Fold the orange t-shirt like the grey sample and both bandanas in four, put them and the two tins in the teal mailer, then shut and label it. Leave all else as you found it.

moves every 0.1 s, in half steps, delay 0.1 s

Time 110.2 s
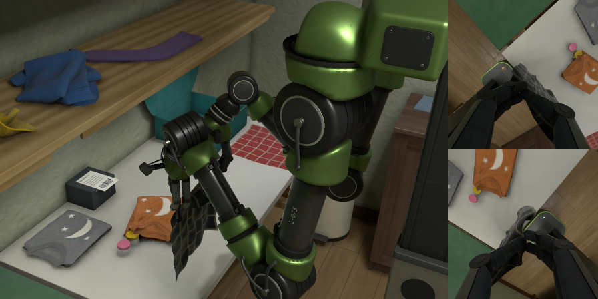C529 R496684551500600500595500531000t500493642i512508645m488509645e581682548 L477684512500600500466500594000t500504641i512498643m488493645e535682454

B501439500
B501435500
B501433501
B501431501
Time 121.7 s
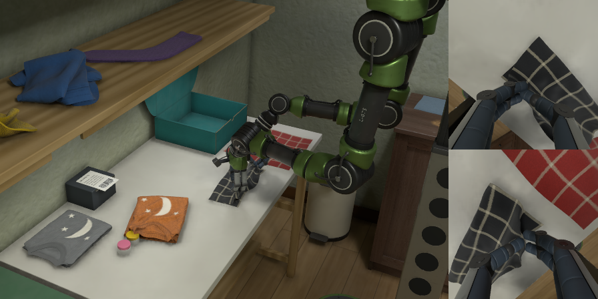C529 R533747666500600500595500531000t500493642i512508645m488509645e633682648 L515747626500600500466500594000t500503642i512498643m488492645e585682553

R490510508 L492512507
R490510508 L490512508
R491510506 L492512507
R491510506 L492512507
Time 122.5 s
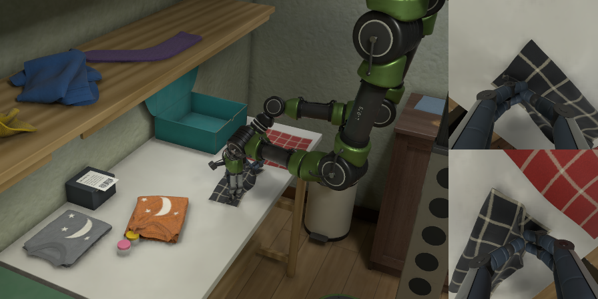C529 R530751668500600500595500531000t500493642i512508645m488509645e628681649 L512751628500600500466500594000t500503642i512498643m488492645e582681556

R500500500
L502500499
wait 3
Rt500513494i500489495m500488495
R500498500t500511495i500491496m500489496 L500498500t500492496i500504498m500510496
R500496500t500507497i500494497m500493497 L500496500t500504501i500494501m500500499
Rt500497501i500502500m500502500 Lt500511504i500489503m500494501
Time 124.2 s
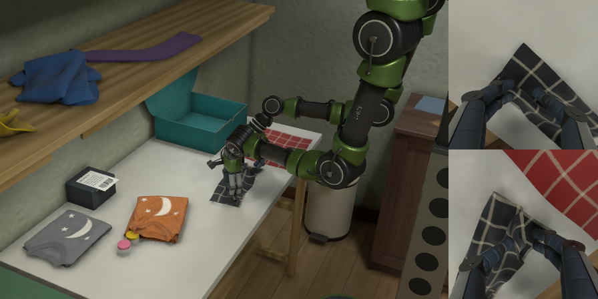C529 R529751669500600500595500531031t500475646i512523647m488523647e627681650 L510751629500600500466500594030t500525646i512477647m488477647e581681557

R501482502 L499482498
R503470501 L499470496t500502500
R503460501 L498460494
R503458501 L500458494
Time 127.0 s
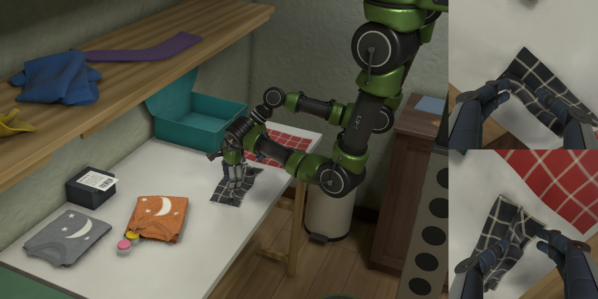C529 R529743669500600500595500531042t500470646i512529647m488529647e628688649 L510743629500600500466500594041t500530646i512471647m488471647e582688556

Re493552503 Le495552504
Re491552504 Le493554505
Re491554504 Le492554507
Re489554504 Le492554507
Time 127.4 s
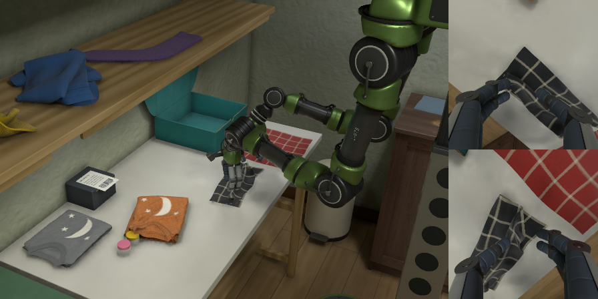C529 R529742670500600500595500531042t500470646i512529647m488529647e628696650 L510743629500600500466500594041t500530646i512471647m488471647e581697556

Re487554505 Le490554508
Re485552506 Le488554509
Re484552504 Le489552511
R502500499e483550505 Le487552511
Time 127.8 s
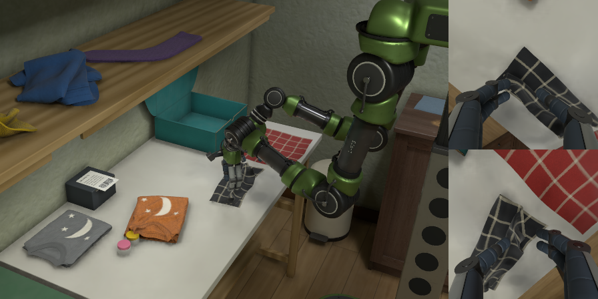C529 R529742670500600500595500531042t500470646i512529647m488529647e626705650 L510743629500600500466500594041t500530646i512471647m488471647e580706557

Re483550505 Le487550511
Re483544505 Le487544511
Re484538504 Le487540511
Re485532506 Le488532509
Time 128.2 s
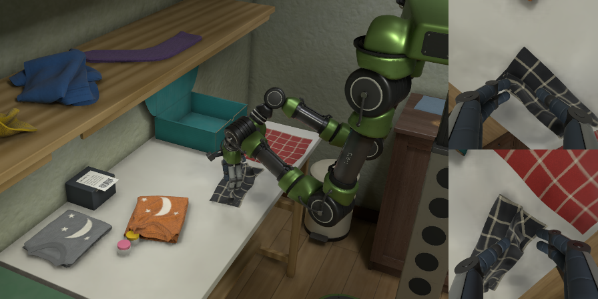C529 R529743670500600500595500531042t500470646i512529647m488529647e624714651 L510743629500600500466500594041t500530646i512471647m488471647e578714559

Re487528505 Le490528508
R502500499 L500500500
Re493516503 Le493516505
hold
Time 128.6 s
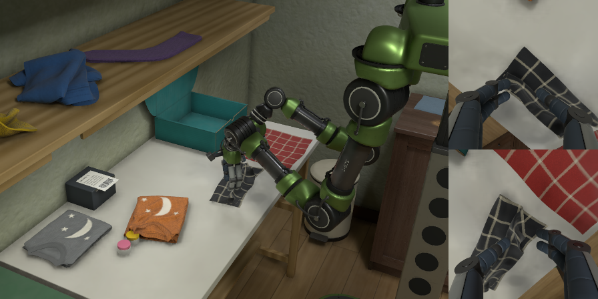C529 R529742670500600500595500531042t500470646i512529647m488529647e622719651 L510743629500600500466500594041t500530646i512471647m488471647e577719560

hold
hold
hold
R495504498500510500500t500499500i500501500m500501500 L504504494500492500500t500501500i500499500m500499500
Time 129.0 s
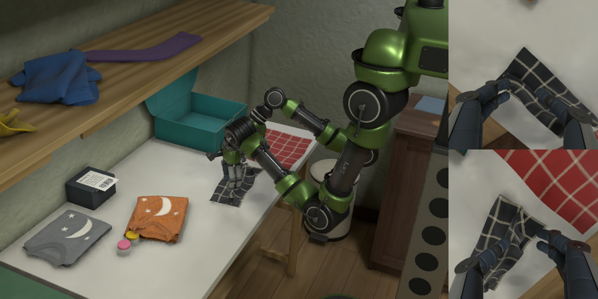C529 R529743670500600500595500531042t500470646i512529647m488529647e622720651 L509743629500600500466500594041t500530646i512471647m488471647e576720560

R488510498500520500500t500498500 L506510489500484500500t500502500i500498500
R484514498500528500500 L507512484500478500500
R484516498500532500500t500498500i500501500m500502500 L507512484500476500500m500498500
R484516498500532500500i500501500 L509514484500476500500
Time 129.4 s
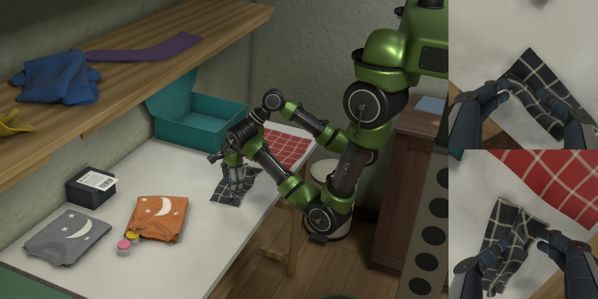C529 R527744669500600500598500520044t500469646i512530647m488530647e622720651 L510744627500600500458500591044t500531646i512470647m488470647e578720559

R484516498500532500500 L509516484500476500500m500499500
R488518498500522500500 L506518489
R495520498 L504520494
R498522501 L501522497500496500500
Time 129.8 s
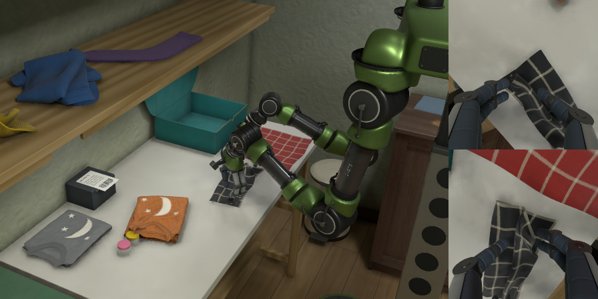C529 R524747669500600500600500504046t500468646i512530647m488531647e621720651 L511747625500600500448500585045t500532646i512470647m488469647e581721557

R502524499 L502524499
R502524499 L502524499
R502522499 L502522499
R502516499 L502516499
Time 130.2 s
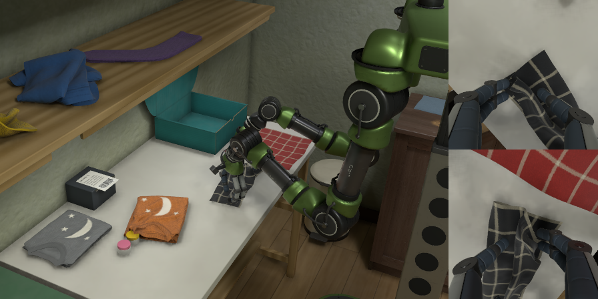C529 R524751669500600500600500503046t500468646i512530647m488531647e622720650 L511751625501600500447500585045t500532646i512470647m488469647e582721556

hold
hold
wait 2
Rt500503499i500497499m500497499 Lt500498500i500502500m500502500
Rt500508498i500494499m500494499 Lt500493498i500505499m500505499
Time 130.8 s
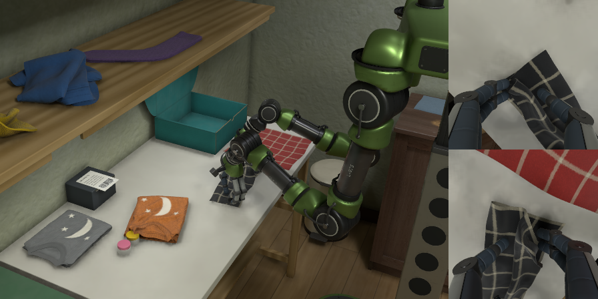C529 R524753669500600500600500503046t500468646i512530647m488531647e622720650 L511753625500600500447500585045t500532646i512470647m488469647e583721555

Rt500513497i500490498m500490498 Lt500497500i500502500m500502500
Rt500512497i500491498m500491498 Lt500501500
Rt500512497i500489498m500489498 Lt500500501i500501500m500501500
Rt500494503i500504502m500503502 Lt500494499i500505499m500505499
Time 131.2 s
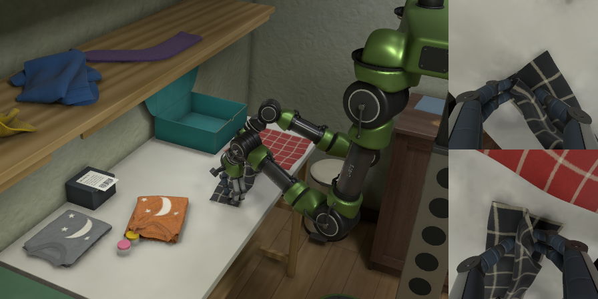C529 R524753669500600500600500503026t500479643i512522645m488523645e622720650 L511753625500600500447500585039t500528645i512472646m488472647e583721555

Rt500490503i500507502m500506502 Lt500497500i500502500m500502500
Lt500500501
Lt500502501
hold
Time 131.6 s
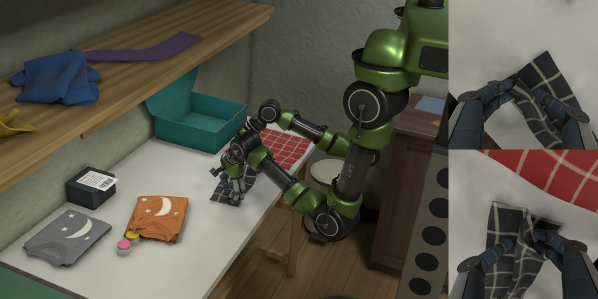C529 R524753669500600500600500503034t500474645i512525646m488525646e622720650 L511753625500600500447500585034t500526645i512474646m488474646e583721555

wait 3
Rt500501500i500499500m500499500 Lt500498499i500501500m500502500
Rt500503500i500498500m500498500 Lt500496499i500502500
Rt500500501i500499500m500499500 Lt500491498i500506499m500506499
Rt500504499i500497499m500497499 Lt500487496i500510498m500510498
Rt500501500i500499500m500499500 Lt500488497i500509498
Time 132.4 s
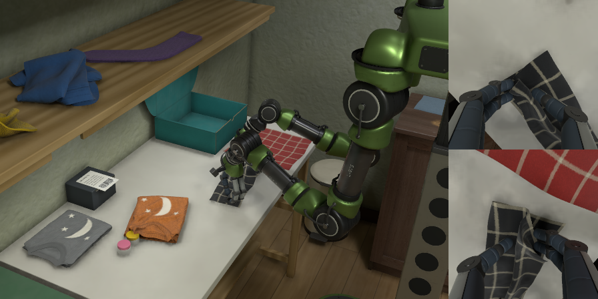C529 R524753669500600500600500503033t500474645i512525646m488524646e622720650 L511753625500600500447500585029t500523645i512476646m488476646e583721555

Rt500503499i500499500m500499500 Lt500489497i500509498m500509498
Rt500509498i500493499m500493499 Lt500496499i500505499m500505499
Rt500502500i500497500m500498500 Lt500500501i500502500m500502500
Rt500506499i500495499m500495499 Lt500503502i500499501m500499501
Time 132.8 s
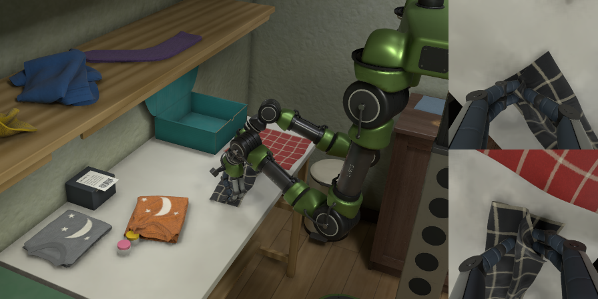C529 R524753669500600500600500503023t500480644i512521646m488520646e622720650 L511753625500600500447500585005t500509641i512487644m488487644e583721555

Rt500497502i500501501m500501501 Lt500504503i500498502
Rt500499501i500500501m500500501 Lm500498501
Rt500502500i500499500m500499500 Lt500503501i500499501
Rt500500501i500500501m500499500 Lt500504501i500498501m500497501
Rt500503499i500497499m500497499 Lt500505501i500497500m500497501
Rt500500501i500500501m500500501 Lt500502501i500500501m500499501
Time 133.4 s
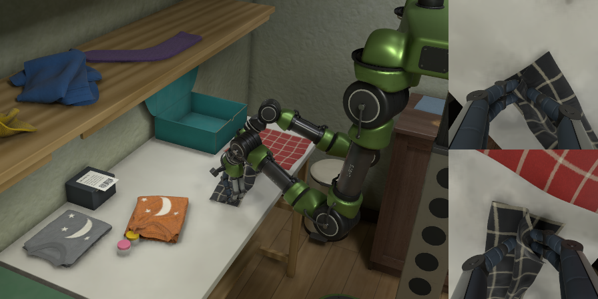C529 R524753669500600500600500503021t500481645i512519646m488519646e622720650 L511753625500600500447500585013t500515645i512484646m488485646e583721555

Rt500504499i500497499m500498500
Rt500512495i500491497m500492497 Lt500497499i500503499m500502499
Rt500519491i500485494m500485494 Lt500493498i500506498m500505499
Rt500515493 Lt500492497i500506498m500506498
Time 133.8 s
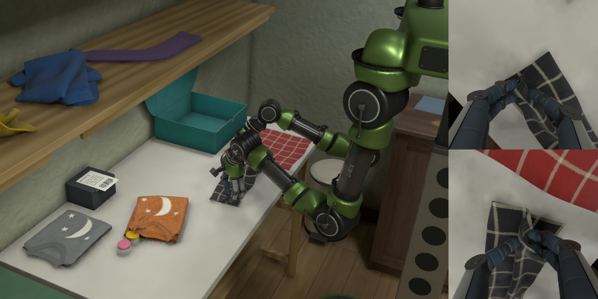C529 R524753669500600500600500503008t500489643i512513645m488514645e622720650 L511753625500600500447500585014t500516645i512485646m488484646e583721555

Rt500511495i500490496m500490496 Lt500489496i500508497m500508497
Rt500508497i500492498m500492498 Lt500487494i500511496m500511496
Rt500509496i500491497m500491497 Lt500485493i500513495m500513495
Rt500510496i500490497 Lt500488494i500511496m500511496
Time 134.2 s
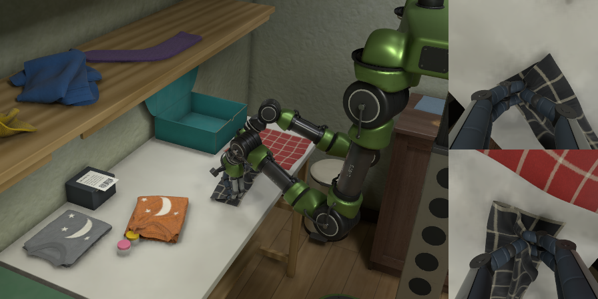C529 R524753669500600500600500503000t500496640i512508643m488508643e622720650 L511753625500600500447500585000t500505641i512493643m488492643e583721555

Rt500511495i500490496m500490496 Lt500488494i500510496m500511496
Li500510496
Ri500489496m500489496 Lt500487493m500512495
Rt500511494i500489495 Li500511495
Rt500512494
Ri500488495m500489495
hold
Rm500488495
hold
Rt500513494
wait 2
R498488501t500513493i500487494m500487494 L498486501
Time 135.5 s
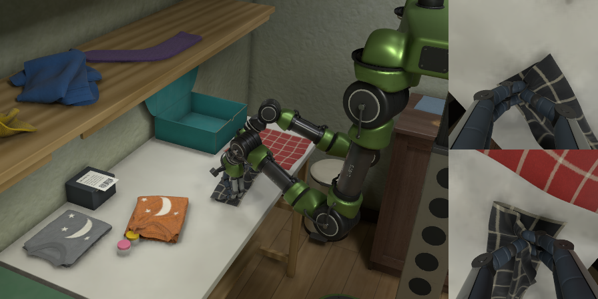C529 R524753669500600500600500503000t500497641i512507645m488508645e622720650 L511753625500600500447500585000t500504641i512495644m488493644e583721555

R496476501 L493474503
R494466502 L489466504
R493462503 L489462504
R492460501 L489462504
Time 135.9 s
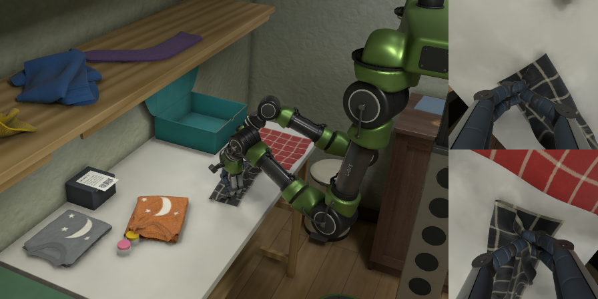C529 R523749669500600500600500504000t500497641i512507645m488508645e621720650 L510749625500600500447500585000t500504641i512495644m488493644e581721557

R492462501 L489462504
R496472501 L493472503
hold
hold
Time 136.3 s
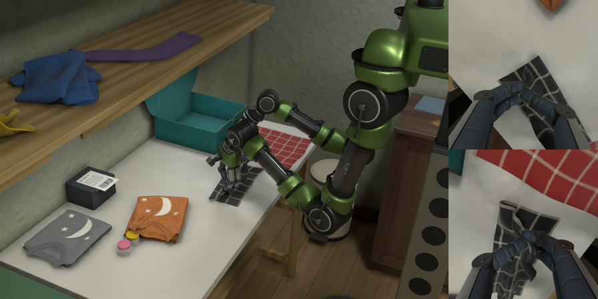C529 R522744670500600500600500503000t500497641i512507645m488508645e618719651 L508744626500600500447500585000t500504641i512495644m488493644e578720559

R502498499
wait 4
R487490505 L485492506
R474484510 L468484513
R461478515 L454478518
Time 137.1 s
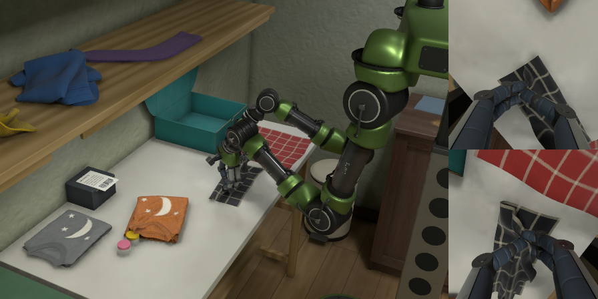C529 R522744670500600500600500504000t500497641i512507645m488508645e617719651 L507744626500600500447500585000t500504641i512495644m488493644e578720559

R457476517 L448476521
R457476517 L448476521
R457476517 L450476520
R457480517 L449480518
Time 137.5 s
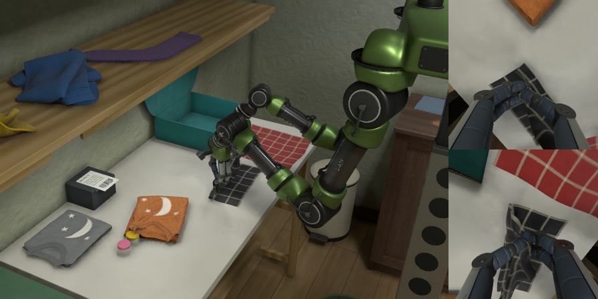C529 R516741672500600500600500503000t500497641i512507645m488508645e610716653 L500741629501600500447500585000t500504641i512495644m488493644e570718565

R457486515 L449486518
R455494518499500496500 L447496519499500496500
R454502518497500493500 L446502521497500493500
R452510519494500490500 L446510521494500490500
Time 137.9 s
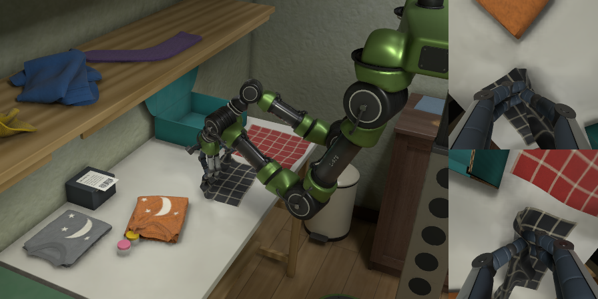C529 R508738675501600500600499504000t500497641i512507645m488508645e602713656 L491738632501600500447501585000t500504641i512495644m488493644e563715569

R452516519493500488500 L448516521493500488500
R454520520493500488500 L450520520493500488500
R458522519493502488500 L454522518493500488500
R462524517493502488500 L457522517493500488500
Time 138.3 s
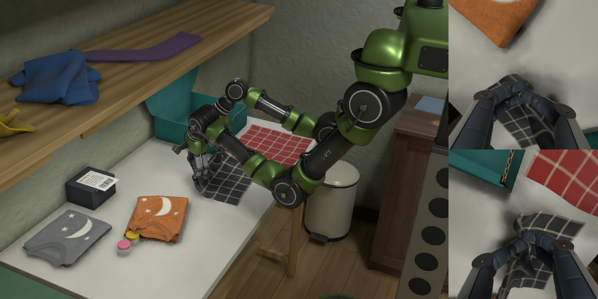C529 R500740678507600496600493504000t500497641i512507645m488508645e592707659 L482740635507600496447507585000t500504641i512495644m488493644e553709575

R465524516495500487500 L461524515495500487500
R467524515495500487500 L465524514495500487500
R470524512495500487500 L468524513495500487500
R472524511493500488500 L470524512494500490500
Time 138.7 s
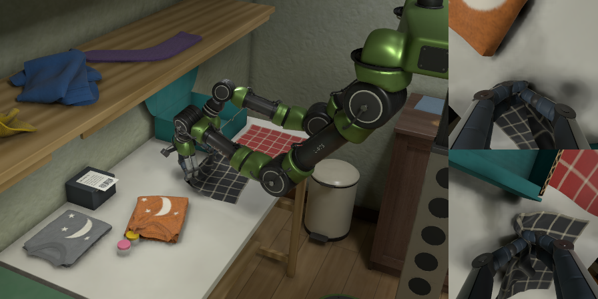C529 R493745681516598492599484504000t500497641i512507645m488508645e584699662 L474745639516598492448515584000t500504641i512495644m488493644e545702580

R474522510494500490500 L474522510494500490500
R482516509 L483514507
L493506503
hold
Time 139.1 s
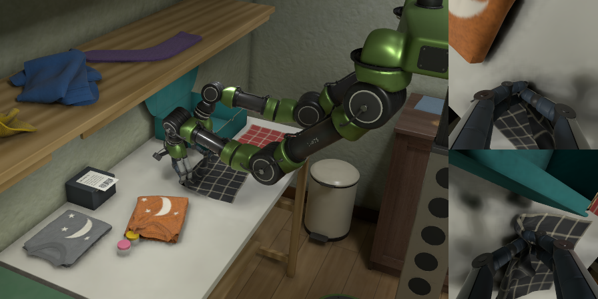C529 R488749683523597489597478504000t500497641i512507645m488508645e576691665 L470749640523597489450522584000t500504641i512495644m488493644e538696583

L502498499
hold
hold
R502498499t500511494i500488495m500489495 L500498500t500488495i500509496m500511496
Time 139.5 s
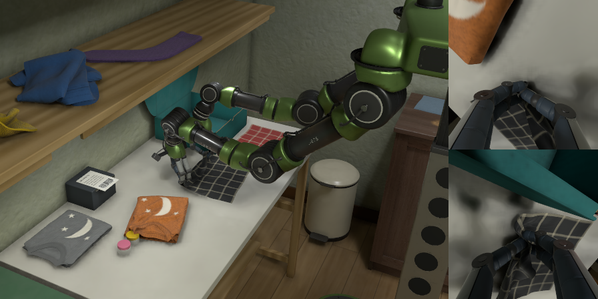C529 R488749683523597489597478504000t500497641i512507645m488508645e575691665 L470749640523597489450522584000t500504641i512495644m488493644e538695584

R502496499t500502499i500496498m500496498 L500496500t500498499i500501499m500503499
R502494499t500491503i500505501m500505501 Lt500508503i500493502m500495502
R500494500t500487504i500508502m500508502 L500494500t500512504i500490503m500492502
R500494500t500482504i500513502m500513502 Lt500517504i500485503m500487502
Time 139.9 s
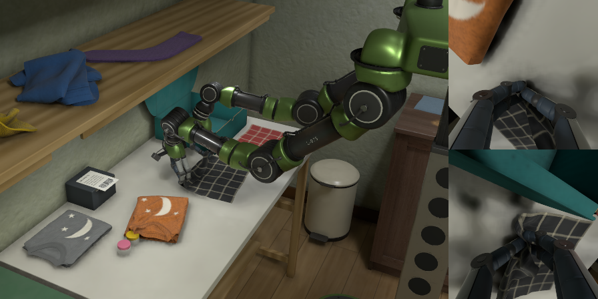C529 R488749683523597489597478504000t500493643i512509645m488509645e575691665 L469749641523597489450522584000t500508643i512492645m488491645e538695584

Rt500491502i500507501m500507501 L500494500t500508502i500493501m500493501
R500496500t500492500i500508500m500508500 Lt500508500i500492500m500492500
Rt500496500i500504500m500504500 L500496500t500503500i500496500m500496500
R500494500t500493500i500508500m500508500 L500496500t500508500i500492500m500492500
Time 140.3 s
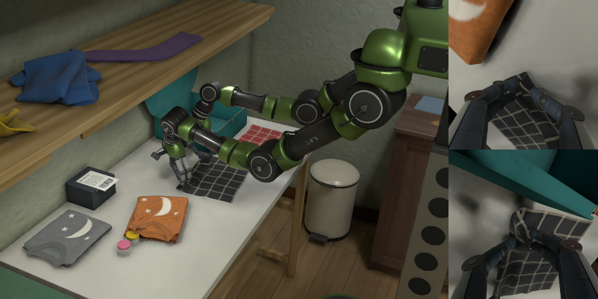C529 R487748684523597489597478504024t500479645i512520646m488520646e575690665 L469748641523597489450522584023t500521645i512480647m488480646e537695584

Rt500496500i500504500m500504500 L500494500t500504500i500496500m500496500
R502494499t500493500i500508500m500508500 Lt500508500i500492500m500492500
R502494499 L502494499
R510486498503500507500t500496500 L507486495506500509500
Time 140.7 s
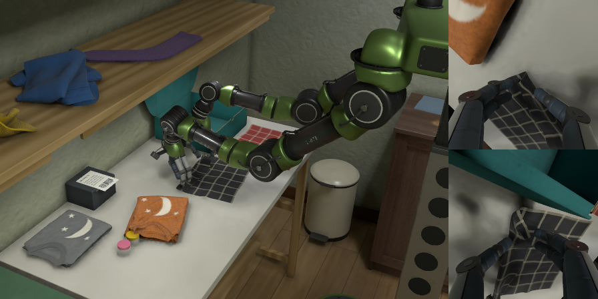C529 R487748684523597489597478504038t500472645i512527647m488527646e575690666 L469748641523597489450522584038t500528646i512473647m488473646e537694584

R517476495508500516500 L513476490508500516500
R527470492511500523500 L519470484511500523500
R530464490515500526500 L523466482513500527500
R531466492515500526500 L523466482515500526500
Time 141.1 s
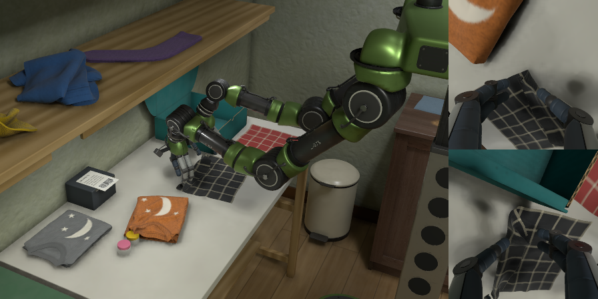C529 R489744683514599493599486504044t500469645i512530647m488530646e580696664 L470744639514599493448513584044t500531646i512470647m488470646e541699581

R529468493514500525500 L521468483514500525500
R519478494509500518500 L515476488509500518500
hold
hold
